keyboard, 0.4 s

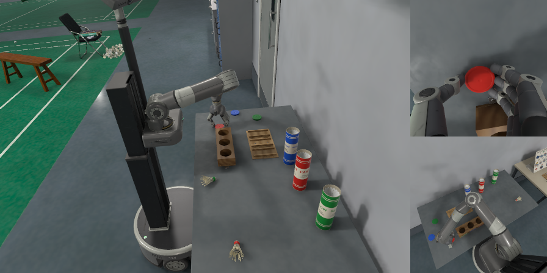R -3 1109 1633, 2 100 -1, 96 -2 -27, 64, tips 0 -41 175, 30 33 177, 0 46 178, -30 35 177. Base. Camera 1133, -6 59 80, 100 9 0

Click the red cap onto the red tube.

> r27 s1 x14 thumb 0 -9 2 index 0 6 2 middle 0 5 0 ring 0 5 1
